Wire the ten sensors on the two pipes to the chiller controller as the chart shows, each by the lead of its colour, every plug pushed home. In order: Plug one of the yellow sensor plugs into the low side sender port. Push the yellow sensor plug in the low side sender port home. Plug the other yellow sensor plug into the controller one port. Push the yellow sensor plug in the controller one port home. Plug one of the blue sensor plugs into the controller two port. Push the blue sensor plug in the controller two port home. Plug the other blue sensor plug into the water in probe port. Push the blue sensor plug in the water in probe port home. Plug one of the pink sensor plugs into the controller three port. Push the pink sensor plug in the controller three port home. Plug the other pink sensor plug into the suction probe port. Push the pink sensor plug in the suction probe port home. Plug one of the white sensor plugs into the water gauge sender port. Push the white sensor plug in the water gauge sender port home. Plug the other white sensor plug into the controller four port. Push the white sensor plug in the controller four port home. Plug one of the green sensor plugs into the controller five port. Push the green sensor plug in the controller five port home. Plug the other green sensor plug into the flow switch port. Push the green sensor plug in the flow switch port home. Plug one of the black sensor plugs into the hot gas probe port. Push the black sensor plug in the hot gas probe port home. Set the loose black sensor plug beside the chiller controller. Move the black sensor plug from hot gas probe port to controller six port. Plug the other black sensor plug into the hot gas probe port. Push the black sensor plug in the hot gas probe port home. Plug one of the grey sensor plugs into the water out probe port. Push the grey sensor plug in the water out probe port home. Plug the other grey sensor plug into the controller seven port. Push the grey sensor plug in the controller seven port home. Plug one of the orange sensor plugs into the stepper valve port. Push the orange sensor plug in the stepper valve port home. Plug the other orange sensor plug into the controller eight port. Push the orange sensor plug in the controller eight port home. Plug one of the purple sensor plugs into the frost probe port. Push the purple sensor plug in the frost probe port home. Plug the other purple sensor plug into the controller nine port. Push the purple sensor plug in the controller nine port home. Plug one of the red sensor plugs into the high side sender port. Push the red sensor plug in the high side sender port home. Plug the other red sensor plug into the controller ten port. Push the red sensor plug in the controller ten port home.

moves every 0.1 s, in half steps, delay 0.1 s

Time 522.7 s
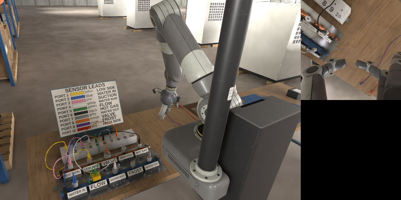C527 R531670527494599510548494588025t500475658i530623659m500523660r470622659e510526462

R599524497487524474500e457560524
R599526497487524474500
R597526498485526474500
R599526497484526476500
R599528497484524476500
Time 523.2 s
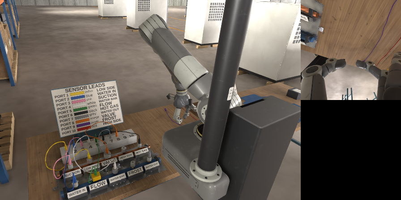C527 R556676525516599497565492576025t500475658i530623659m500523660r470622659e503540469

R597530498482524479500
R595534498482526479500
R591540499483526481500
R589546499481524483500
R583556498481524483500
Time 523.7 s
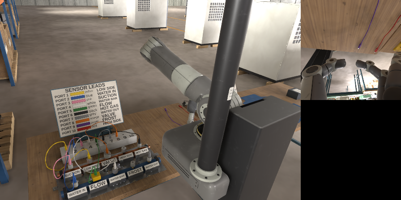C527 R583685524531591474580489559025t500475658i530623659m500523660r470622659e505564485

R575566497481524483500e551618550
R565566499482522487500e558608541
R553562499486518490500
R538550498491512493500
R522534498495506497500
